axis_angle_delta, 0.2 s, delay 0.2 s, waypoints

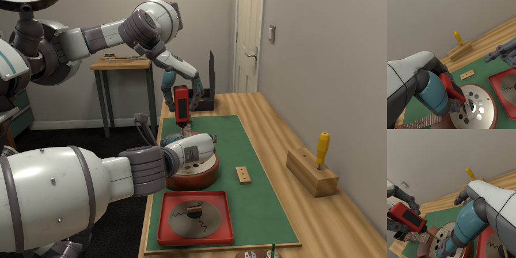R 615 -204 227, -14 92 -36, 99 15 -1, 80, tips 21 -10 153, 22 126 154, 9 54 93. L 592 -65 280, -1 0 -100, -99 -17 1, 36, tips 23 -26 153, 29 -83 155, 5 -83 154. Base. Camera 641 -881 585, -2 90 -43, 100 1 -2

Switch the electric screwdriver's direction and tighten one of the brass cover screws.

right position: 0.0 -0.1 0.1; rotation: 0.99 0.10 0.07 0.6; gripper: 8.0; thumb: 0.0 0.0 0.0; index: 0.0 0.0 0.1; middle: 0.0 0.0 -0.1
left position: 1.4 -6.8 -1.6; rotation: -0.76 -0.61 -0.24 0.4; gripper: 2.1; thumb: 0.3 -2.8 -0.7; index: 0.1 1.7 -0.5; middle: 0.0 0.9 -0.3
base: 0.0 0.0 0.0
